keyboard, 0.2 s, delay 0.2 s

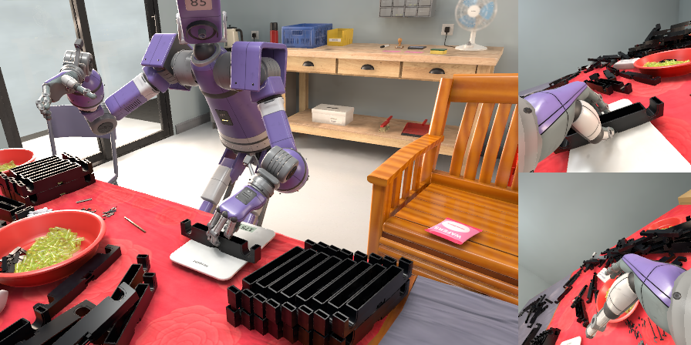R -498 234 1041, 63 38 -68, -75 9 -65, 96, tips 15 -12 123, 21 106 124, 4 106 125, -13 107 122. L -110 509 808, -42 91 -4, 51 27 81, 20, tips 15 -27 124, 24 -62 125, 6 -62 125, -10 -40 60. Camera 557, -1 40 92, 100 3 0

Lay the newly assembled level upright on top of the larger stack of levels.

L> d1 r7 s1 x14 ring 0 -1 -1
